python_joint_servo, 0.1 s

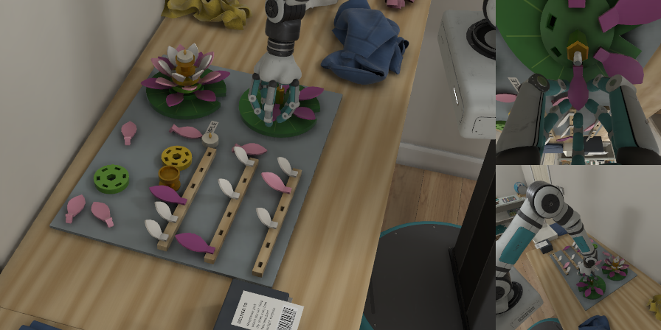R joints 15 42 116 40 29 -165, 512 -43 70, 6 31 -95, -41 88 26, 45, tips 0 -34 146, 32 -11 145, 11 16 146, -22 30 147, -19 -6 147. Torso joints 749. Base. Camera 556 1301 1246, 0 -71 -71, -100 -3 3
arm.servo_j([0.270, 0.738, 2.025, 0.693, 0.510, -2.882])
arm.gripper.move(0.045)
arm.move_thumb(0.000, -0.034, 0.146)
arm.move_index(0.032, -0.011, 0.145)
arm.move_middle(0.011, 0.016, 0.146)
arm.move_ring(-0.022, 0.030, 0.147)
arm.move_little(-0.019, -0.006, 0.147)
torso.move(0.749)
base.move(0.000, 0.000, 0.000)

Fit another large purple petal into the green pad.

arm.servo_j([0.270, 0.740, 2.024, 0.697, 0.510, -2.885])
arm.gripper.move(0.030)
arm.move_thumb(0.000, -0.031, 0.145)
arm.move_index(0.027, -0.010, 0.144)
arm.move_middle(0.010, 0.011, 0.144)
arm.move_ring(-0.022, 0.029, 0.147)
arm.move_little(-0.015, -0.006, 0.145)
